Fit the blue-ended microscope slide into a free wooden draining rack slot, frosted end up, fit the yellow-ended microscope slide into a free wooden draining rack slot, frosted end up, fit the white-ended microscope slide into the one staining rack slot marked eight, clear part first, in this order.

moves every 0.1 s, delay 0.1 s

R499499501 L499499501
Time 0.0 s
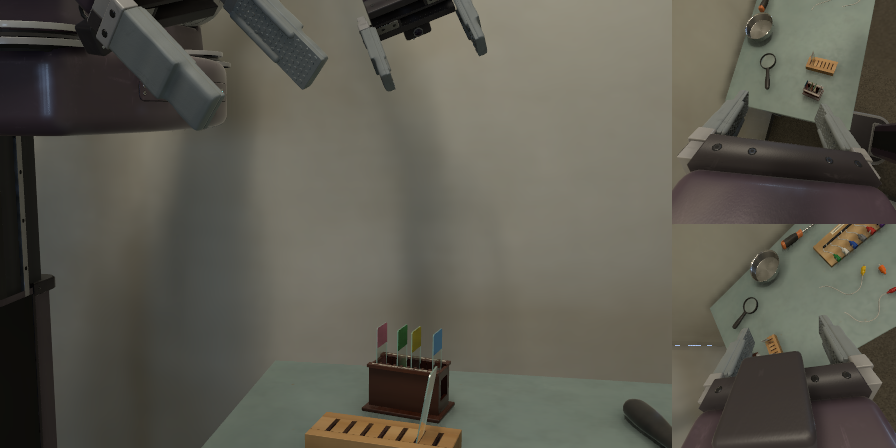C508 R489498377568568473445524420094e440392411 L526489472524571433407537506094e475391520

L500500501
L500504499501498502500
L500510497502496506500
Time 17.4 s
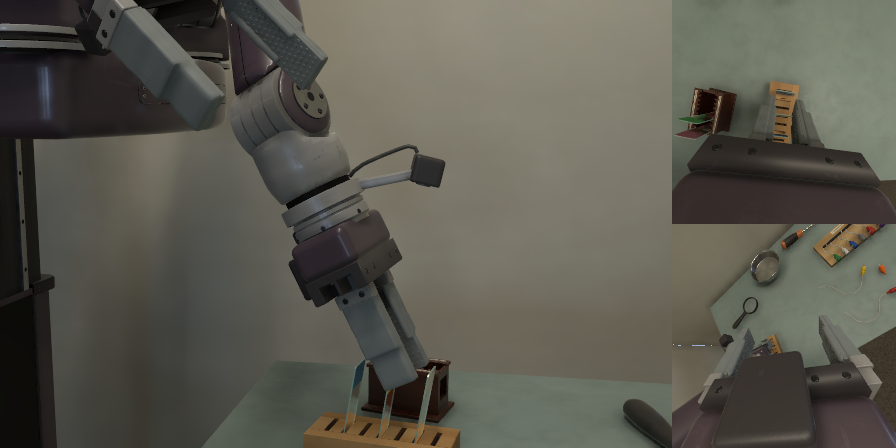C508 R489498377568568473445524420094e441392411 L514553408544589486466502406025e474448456

hold
L499501501500500500515
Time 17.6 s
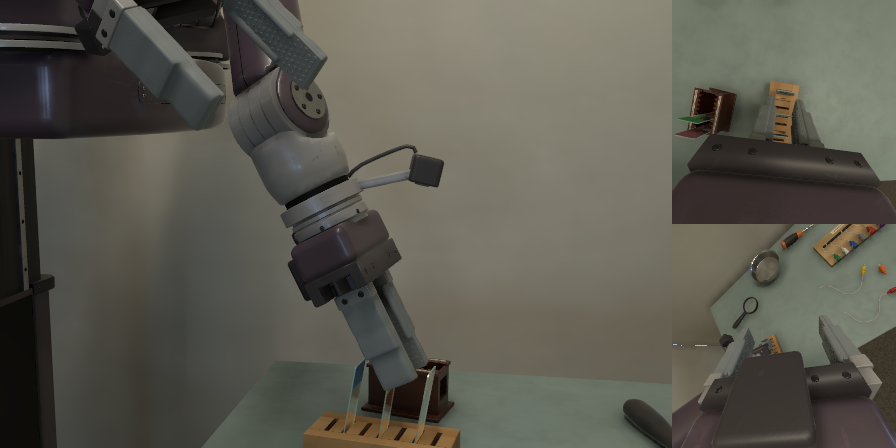C508 R489498377568568473445524420094e441392411 L514553408544588486466502406025e473448456

hold
hold
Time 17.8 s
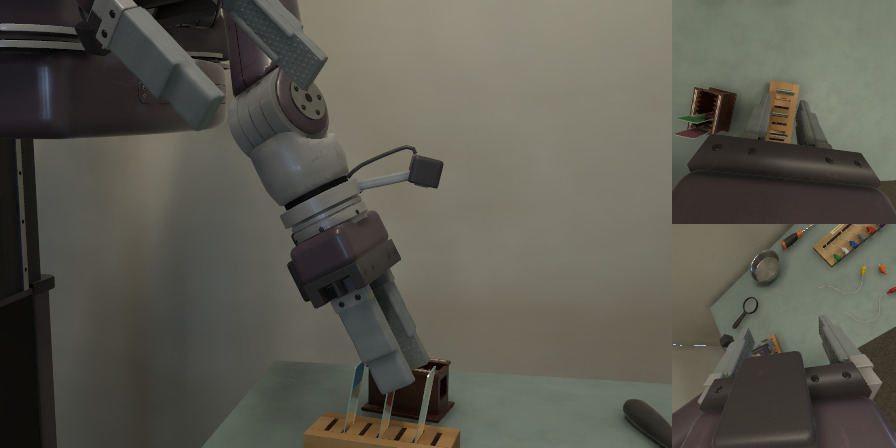C508 R489498377568568473445525420094e441392411 L514554408544589486466502406040e473448456

hold
L500497502
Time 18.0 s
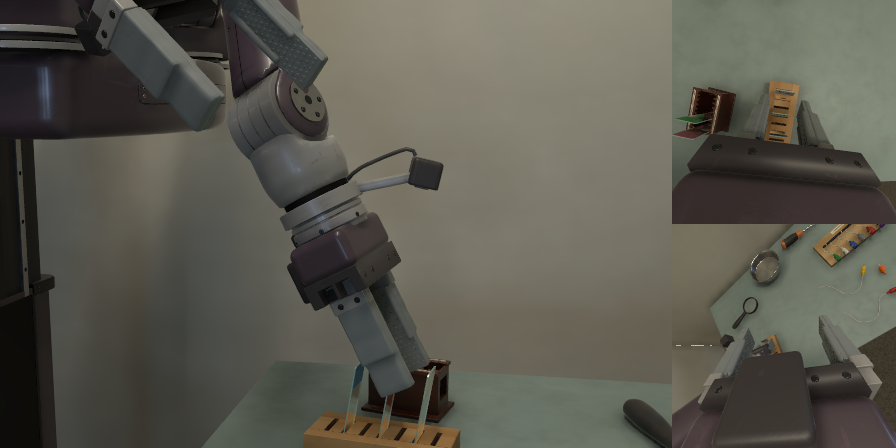C508 R489498377568568473445525420094e441392411 L514554408544589486466502406040e473448456

L501488501
L503477499
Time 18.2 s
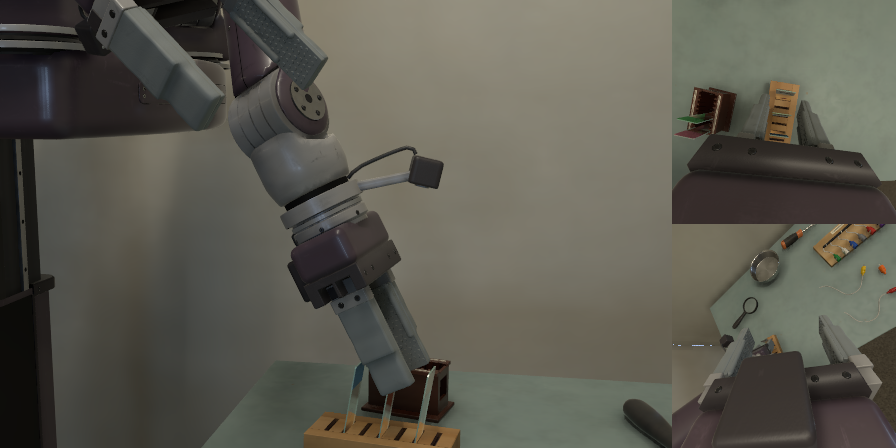C508 R489498377568568473445525420094e441392411 L514553408544589486466502406040e473448456

L509472497498500500500
L514475496
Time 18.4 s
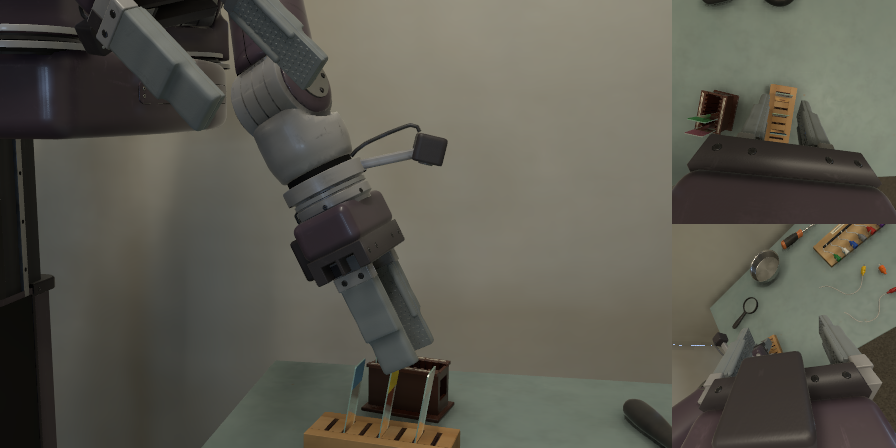C508 R489498377568568473445525420094e441392411 L515548408544588485466502406040e473445457

L515492497499499500500
L513509498
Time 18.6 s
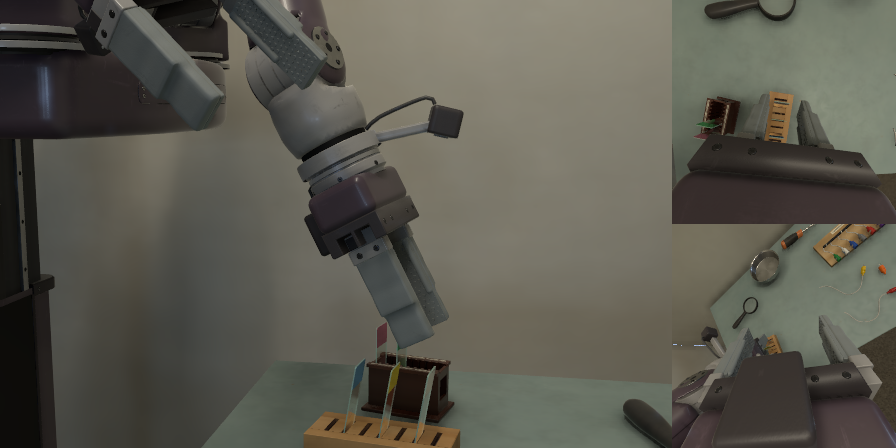C508 R489498377568568473445525420094e441392411 L518543406544588484466500406040e475441458

L507512499
L502505499
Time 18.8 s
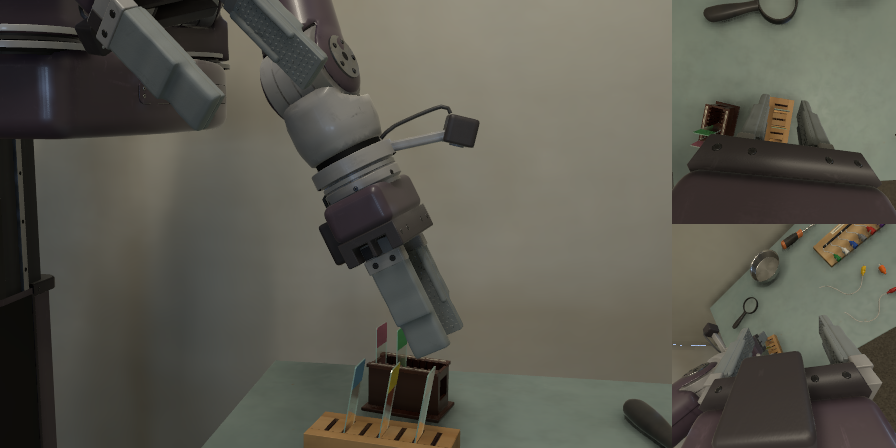C508 R489498377568568473445524420094e441392411 L521546406544588485466500406040e477443458

hold
L499499501
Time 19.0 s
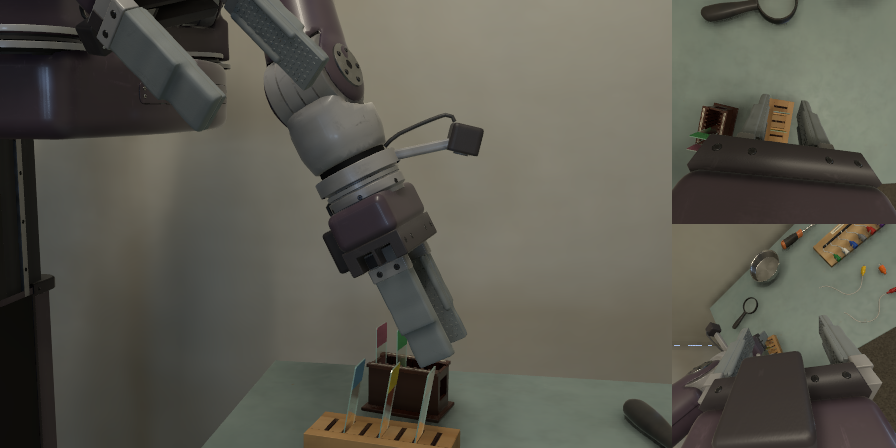C508 R489498377568568473445525420094e441392411 L521547406544588484466500406040e477445457

hold
hold
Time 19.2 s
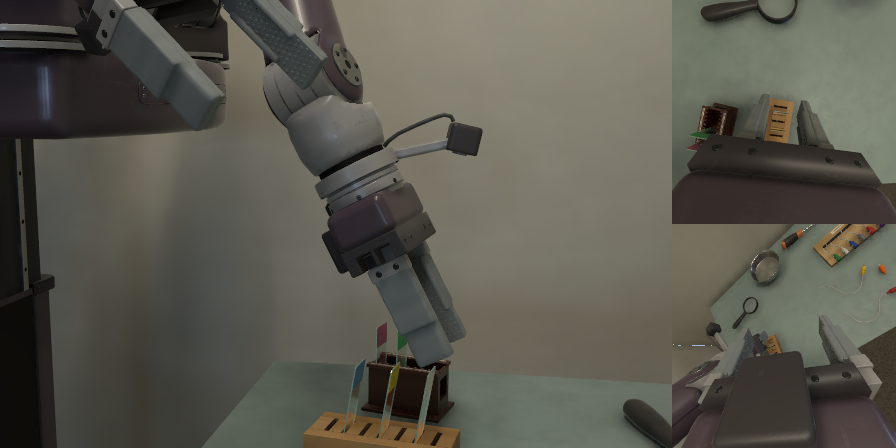C508 R489498377568568473445525420094e441392411 L521547406544588484466500406040e477445457

L499507502
L497515502
L496517503
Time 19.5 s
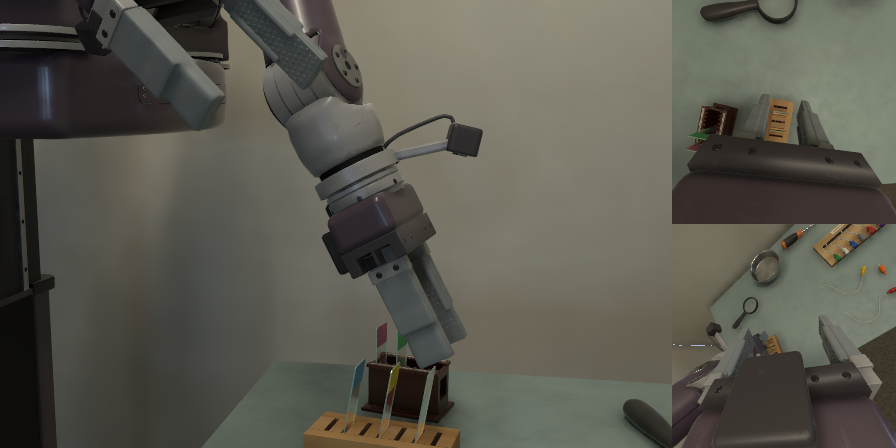C508 R489498377568568473445524420094e441392411 L521548406544588484466500406040e477446457

L496515503
L498510502
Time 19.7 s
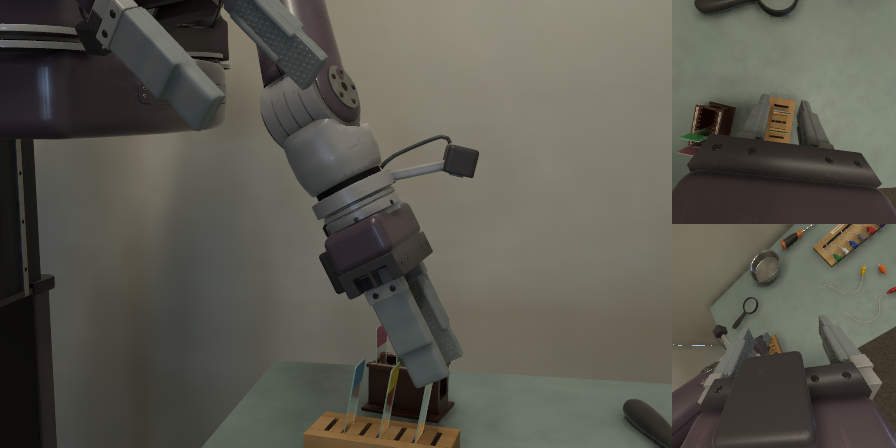C508 R489498377568568473445525420094e441392411 L520552406544588484466500406040e477449457

hold
L499500501499500500500
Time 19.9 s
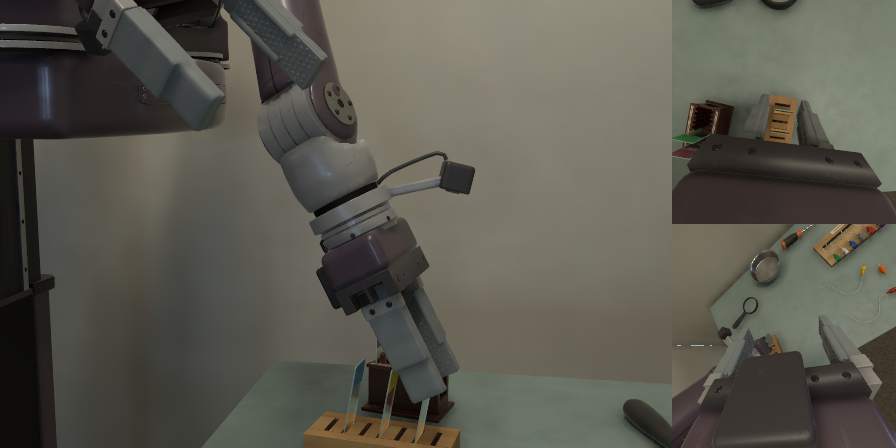C508 R489498377568568473445525420094e441392411 L520555406544588484466500406040e477451456

L499499501
hold
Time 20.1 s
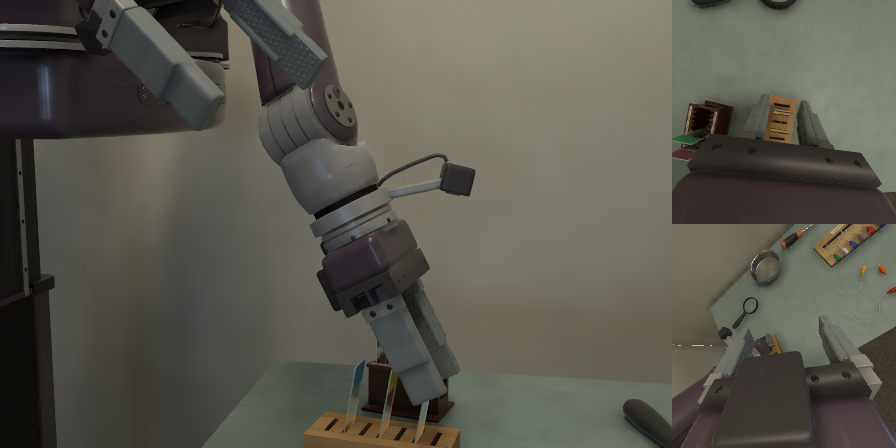C508 R489498377568568473445524420094e441392411 L520555406544588484466500406040e477451456

hold
hold
